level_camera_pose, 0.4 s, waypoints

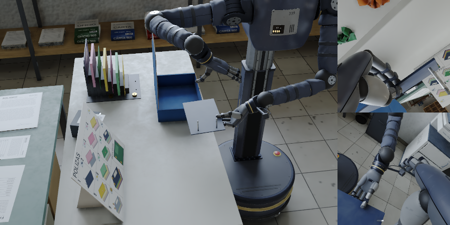R 184 911 1346, 0 100 6, 99 -1 12, 96, tips 15 -36 106, 21 130 107, 4 130 108, -13 131 104, -30 124 84. L 200 1109 1359, -97 -21 -12, 20 -98 9, 0, tips 16 -40 124, 21 -53 125, 4 -53 125, -13 -52 121, -27 -57 109. Base. Camera 2046, -1 62 78, 100 2 0
R546728586500600506599499512096t500500500i500500500m500500500r500500500l500500500 L550777590403479488520402509000t500500500i500500500m500500500r500500500l500500500 B500500500

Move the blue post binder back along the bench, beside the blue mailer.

R546728587500600506599500512096t501500500i500499500m500499500 L550777590403479488521402508000t503469484i499515493m500509496r500501500 B374500497
